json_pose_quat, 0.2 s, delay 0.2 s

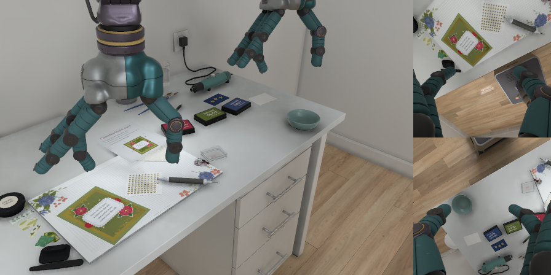R 726 -447 1015, -22 12 -97, 48 88 0, 146, tips 0 -94 232, 37 161 210, 0 80 234, -37 161 210. L 743 117 945, 3 5 -100, -53 -84 -5, 147, tips 0 94 232, 37 -164 207, 0 -81 234, -37 -164 207. Camera 176 467 1391, 59 -61 -52, -72 -70 0
{"right": {"position": [0.726, -0.447, 1.015], "rotation": [0.120, -0.245, -0.961, -0.031], "gripper": 0.146, "thumb": [0.000, -0.094, 0.232], "index": [0.037, 0.161, 0.210], "middle": [0.000, 0.080, 0.234], "ring": [-0.037, 0.161, 0.210]}, "left": {"position": [0.743, 0.117, 0.945], "rotation": [0.027, -0.960, 0.279, -0.007], "gripper": 0.147, "thumb": [0.000, 0.094, 0.232], "index": [0.037, -0.164, 0.207], "middle": [0.000, -0.081, 0.234], "ring": [-0.037, -0.164, 0.207]}}

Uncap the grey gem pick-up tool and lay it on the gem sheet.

{"right": {"position": [0.717, -0.414, 1.011], "rotation": [0.178, -0.354, -0.915, -0.072], "gripper": 0.115, "thumb": [0.000, -0.079, 0.231], "index": [0.037, 0.164, 0.206], "middle": [0.000, 0.061, 0.234], "ring": [-0.037, 0.164, 0.206]}, "left": {"position": [0.745, 0.091, 0.936], "rotation": [0.038, -0.914, 0.404, -0.018], "gripper": 0.115, "thumb": [0.000, 0.080, 0.232], "middle": [0.000, -0.061, 0.234]}}
